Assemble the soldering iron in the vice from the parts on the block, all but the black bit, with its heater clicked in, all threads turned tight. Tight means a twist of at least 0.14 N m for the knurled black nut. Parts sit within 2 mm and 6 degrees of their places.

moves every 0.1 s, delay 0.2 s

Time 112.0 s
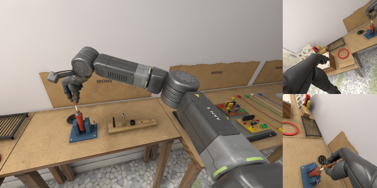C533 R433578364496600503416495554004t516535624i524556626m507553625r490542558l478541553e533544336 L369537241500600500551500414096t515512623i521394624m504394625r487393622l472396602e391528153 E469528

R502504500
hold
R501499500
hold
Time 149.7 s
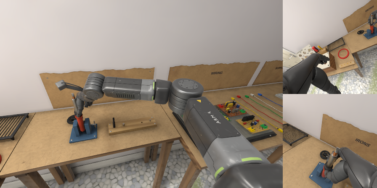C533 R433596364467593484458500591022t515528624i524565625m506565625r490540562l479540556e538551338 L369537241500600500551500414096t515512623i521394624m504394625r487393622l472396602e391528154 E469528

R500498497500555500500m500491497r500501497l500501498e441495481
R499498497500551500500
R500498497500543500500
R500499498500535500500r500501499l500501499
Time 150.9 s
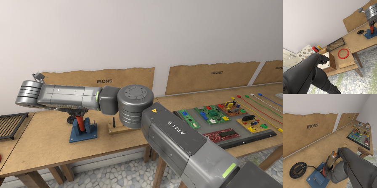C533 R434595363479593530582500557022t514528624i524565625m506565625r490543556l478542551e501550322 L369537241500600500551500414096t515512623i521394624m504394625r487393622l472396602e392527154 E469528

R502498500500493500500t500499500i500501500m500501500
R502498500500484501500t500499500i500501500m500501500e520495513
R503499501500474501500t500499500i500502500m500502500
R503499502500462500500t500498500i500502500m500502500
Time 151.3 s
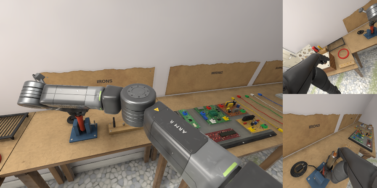C533 R434595363477593529578500563025t514526624i524566625m506566625r490543556l478542551e502550323 L369537241500600500551500414096t515512623i521394624m504394625r487393622l472396602e392528154 E469528

R503499503500453500500t500497500i500504500m500504500e553496525
R503499503499448500500t499496500
R503499502499447500500t500498500i500503500m500503500r500499502l500499501
R502499502500448500500r500498503l500500502e546505512
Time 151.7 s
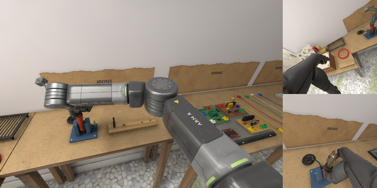C533 R434595364465593512533500595031t514523624i524569625m506570625r490543556l478542551e519549333 L369537241500600500551500414096t515512623i521394624m504394625r487393622l472396602e391528154 E469528

R500499503500449501500r500498506l501498505e537502507
R500498503500454501500m501500500r500500504l500499503
R500497503500459501500r500500503l501497504
R500499502499462501500r500500502l501499503
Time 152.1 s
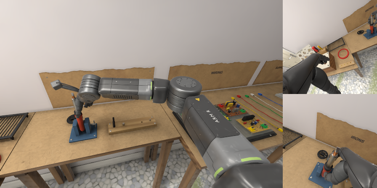C533 R433595364466593486462500593035t514522624i524571625m506572625r490540561l478540555e537550338 L369537241500600500551500414096t515512623i521394624m504394625r487393622l472396602e391528154 E469528

R499499503499463501500r500500502l501499503
R499499503500464501500r500500502
R499499501501469501500r500500502
R500499499500477501500r500500502l500500501
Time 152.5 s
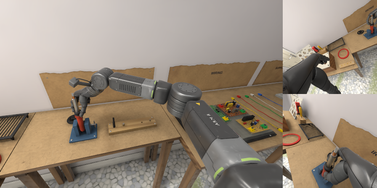C533 R433595364478593470421501561035t514522624i524571625m507572625r490541564l479539558e539555338 L369537241500600500551500414096t515512623i521394624m504394625r487393622l472396602e391528154 E469528

R500499498500486501500
hold
R502499500
hold
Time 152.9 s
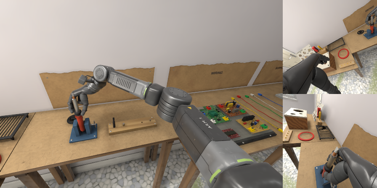C533 R433595364486592465407500536035t514522624i524571625m507572625r490541566l479539559e531559336 L369537241500600500551500414096t515512623i521394624m504394625r487393622l472396602e391528154 E469528

hold
hold
R501499500500502500500t501503500i500496500m500496500e502495501
R501499499500503500500t501504500i500495500m500495500
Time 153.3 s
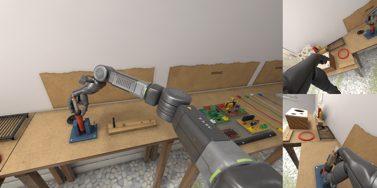C533 R433595364486593465407500536035t514522624i524571625m507572625r490541566l479539559e531559336 L369537241500600500551500414096t515512623i521394624m504394625r487393622l472396602e391528154 E469528

R502498499501505500500t501504500i500495500m500495500
R502499499500508500500t500504500i500495500m500495500
R503499499500514500500i500495500m500499500
R503499499500521500500t500499500i499499500m500498499
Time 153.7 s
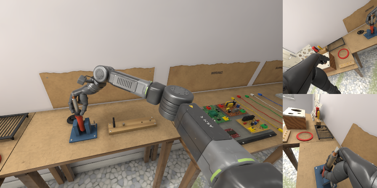C533 R433595364485593466409500541027t515525624i524567625m507567626r490541566l479539559e533557337 L369537241500600500551500414096t515512623i521394624m504394625r487393622l472396602e391528153 E469528

R503499499500528500500t501507499i499497499m499495498r500500499l500501499
R503499498500533500500t502514496i498493497m499491496r500500497l501500497
R503499497500536500500i499493498m499493498e506492501
R503499497500540500500t502513496i499493498m500493497r500500497l501501497e496499500
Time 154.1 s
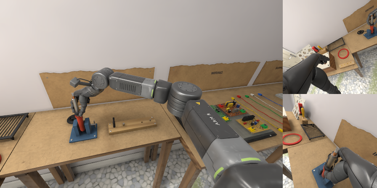C533 R433595364475593472426500567024t515526624i524566626m506566625r490541565l479539559e539554338 L369537241500600500551500414096t515512623i521394624m504394625r487393622l472396602e391528154 E469528

R502499497499543500500t502514496i499491498m500491497r500500497l501500497
R502498497500546500500t502516495i498490497m500490496
R501498497500551500500r500500497l500500498
R500498496500556500500r499500497l500500498e446494485
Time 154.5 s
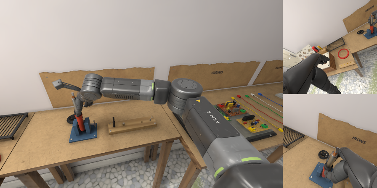C533 R434595363464593490474500597023t515528624i524565625m506566625r491541561l480539555e539551338 L369537241500600500551500414096t515512623i521394624m504394625r487393622l472396602e391528153 E469528

R500498496500556500500t501517495m500491497e441495480
R500498497500550500500r500501498l500501498e443499476
R500498497500542500500
R500498498500534500500
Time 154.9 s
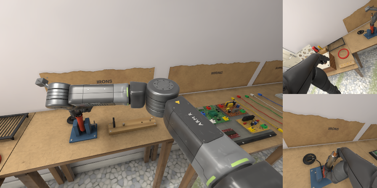C533 R434595363467593517546500589023t515527624i523565625m506565625r490540558l479539553e520549333 L369537241500600500551500414096t515512623i521394624m504394625r487393622l472396602e391528154 E469528

R500498498500524500500t503517495r499501499l500501499
R501498499500515500500
R501498499500507500500
Rr500501499l500501500
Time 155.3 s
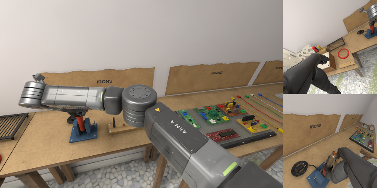C533 R433595363477593530579500561023t514528624i523565625m506566625r490542557l479541551e503551324 L369537241500600500551500414096t515512623i521394624m504394625r487393622l472396602e392528154 E469528

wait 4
R501497499
hold
hold
R501497499500498500500t503513496i499493498m499493497
R502497499500493500500t501505499i500498499m500498499
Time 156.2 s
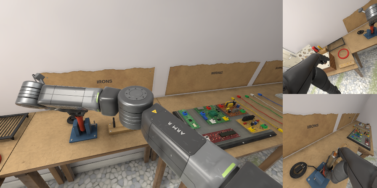C533 R433595363479593530582500558023t514528624i523565625m506566625r490543556l478542551e500551322 L369537241500600500551500414096t515512623i521394624m504394625r487393622l472396602e391528154 E469528

R502497499500483501500t500499500i500501500m500501500
R503497500500473501500t499498500i500501500e533494521
R504498502500461501500t499498500i500501500m500501500
R504499503500452500500t500497500i500501500m500502500
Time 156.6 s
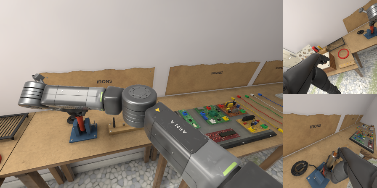C533 R433595363476593528575500566025t515527624i524567625m506567625r490543556l478542551e505551325 L369537241500600500551500414096t515512623i521394624m504394625r487393622l472396602e392528154 E469528

R503500503500447500500t500497500i500503500m500503500e556500522
R502500503499448500500
R502499503499447500500m500502500r500500503l501498502
R501500503500448500500i500502500r500499504l500499503e536503507
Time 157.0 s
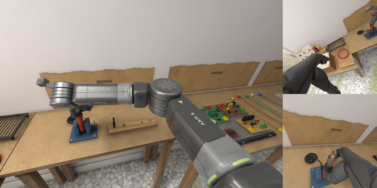C533 R433595363464593508522500598030t514524624i524569625m506569626r490543556l478542551e525550335 L369537241500600500551500414096t515512623i521394624m504394625r487393622l472396602e391528154 E469528

R500499504500454501500t501499501r500498507l501498506
R500498504500460501500l500500504
R500499503499463501500r500501503l500500502
R500499503500463500500r500500502l500500502
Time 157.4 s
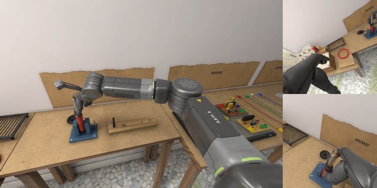C533 R433595363467593485459500591033t514523624i524571625m506571626r490542559l478541553e540551338 L369537241500600500551500414096t515512623i521394624m504394625r487393622l472396602e391528154 E469528

R499500502500463500500r500500502
R499499500500470501500
R500499499500479502500l500500501
R501499499500489501500r500499501
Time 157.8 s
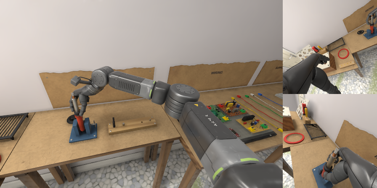C533 R433594364481593468415501553035t515522625i524572625m506571626r490541564l478540558e536557337 L369537241500600500551500414096t515512623i521394624m504394625r487393622l472396602e391528153 E469528

hold
Rl501499501
R502499500
hold
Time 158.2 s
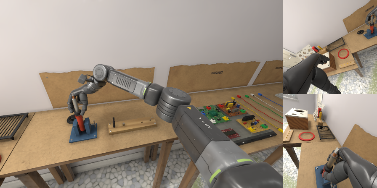C533 R433595364486592464406500535035t515522625i524572625m506571626r490540566l478540559e531559336 L369537241500600500551500414096t515512623i521394624m504394625r487393622l472396602e391528153 E469528

hold
R502499501
R502500501
hold
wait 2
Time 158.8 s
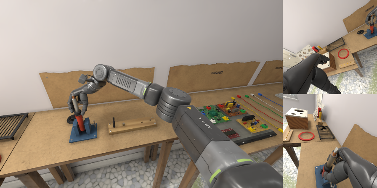C533 R433595364486593465407500536035t515522625i524572625m506571626r490540566l479539559e531559336 L369537241500600500551500414096t515512623i521394624m504394625r487393622l472396602e391528153 E469528

R501499500501502500500t500506500i500495500m500494500
R501499500501503500500e504495501
R502498499500505500500t500506500i500495500m500494500
R502498499500507500500t500501500i500495500m500494500
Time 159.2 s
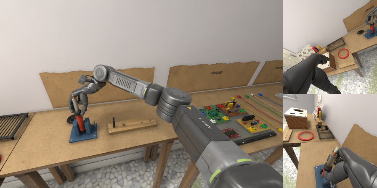C533 R433595364486593465407500537029t515525625i524570625m506569626r490540566l479539560e531559336 L369537241500600500551500414096t515512623i521394624m504394625r487393622l472396602e391528153 E469528

R502499499500514500500i500495500m500499500
R503499499500521500500t501508498i499497499m500496498
R504499498500529500500t502517495i499495498m500493496r500500497l500500498
R504499497500534500500t503520494i499493497m500491496l501500497
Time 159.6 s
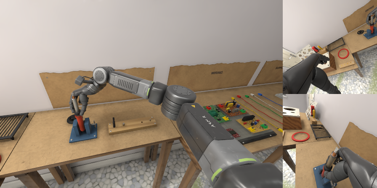C533 R433595364481593468414500551025t514525625i524565626m506566626r490540566l479539559e535557337 L369537241500600500551500414096t515512623i521394624m504394625r487393622l472396602e391528153 E469528

R503498497500536500500t502515496i499494498m500492497r500500497
R502498498500538500500t502515496i499492498m499491497r500500497l501501497
R502498497500541501500t503517495m499490496r500500497
R501498497500544501500t503519495i498491498m499489496r500500497l500500498
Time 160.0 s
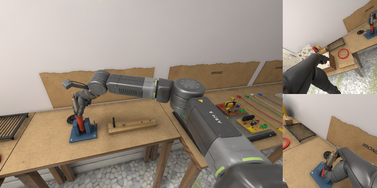C533 R434595364469593480446500584023t514528624i524566625m507566626r490540563l479539557e541551338 L369537241500600500551500414096t515512623i521394624m504394625r487393622l472396602e391528153 E469528

R501499497499550500500t503520494i498490497r500500497l500500498
R500498497500555500500l500500498
R500498497500556500500r500501497l500501498
R499498497500551500500e441500476
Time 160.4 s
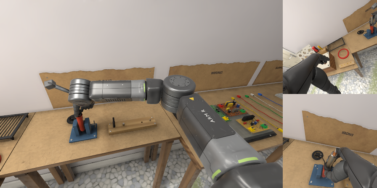C533 R434595363463593499498500600022t515528624i524566625m506565625r490540560l479539554e532548337 L369537241500600500551500414096t515512623i521394624m504394625r487393622l472396602e391528154 E469528

R500498498500537500500
R501498499500522500500i499492498r499501499l500501499
R501498499500513500500
R501498500499510500500
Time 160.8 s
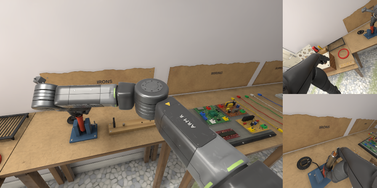C533 R434595363471593524563499578022t514528624i524565625m506565625r490541557l479540552e512549329 L369537241500600500551500414096t515512623i521394624m504394625r487393622l472396602e392528154 E469528

R501498500500510500500t504520494i499491497r500502499l500501499
R501498500500510500500
R501498500500511500500
R501498500500511501500
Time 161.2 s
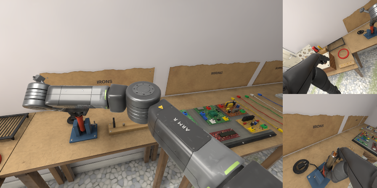C533 R433595363475593527573500569022t514528624i524565625m506565625r490542556l478541551e506549326 L369537241500600500551500414096t515512623i521394624m504394625r487393622l472396602e391528154 E469528

R501498500500508501500
hold
hold
R502498500500497500500t504517495i499493498m500492497
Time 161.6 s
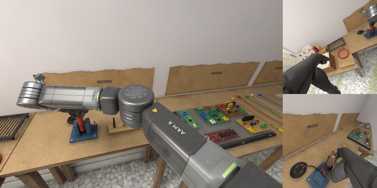C533 R433595363478593531582500557022t514528624i524565625m506565625r490543556l478542551e501550323 L369537241500600500551500414096t515512623i521394624m504394625r487393622l472396602e391528154 E469528

R502498500500492500500t501506499i499497500m500497499
R502498501500483500500t500499500i500501500m500501500e519494513
R503498502500473500500t499499500i500501500
R503499502500460500500t500499500i500502500m500502500
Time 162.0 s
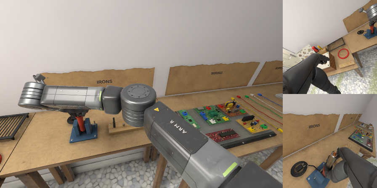C533 R434595363476593529578500563024t514527625i524566625m506566626r490543556l478542551e502550324 L369537241500600500551500414096t515512623i521394624m504394625r487393622l472396602e391528154 E469528

R504499502499452500500t500499500i500503500m500502500e556497526
R504499502499447500500t500496500i500505500m500506500r500500501l500500501e559499523
R503499502499447500500m500505500r500498504l500498504e554502517
R501500502500447501500m500503500r500499503l500499503
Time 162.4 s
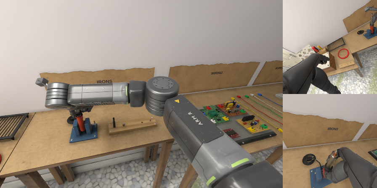C533 R434595364465593512532500595029t514524625i524568625m506568626r490543556l478542551e519548333 L369537241500600500551500414096t515512623i521394624m504394625r487393622l472396602e391528154 E469528

R500499502500449501500t501499500r500498506l500499504e535504507
R500499503500453501500r500499505
R500498503500459501500t501500500r500500504l501498504
R500500502499463501500r500500502l501498503
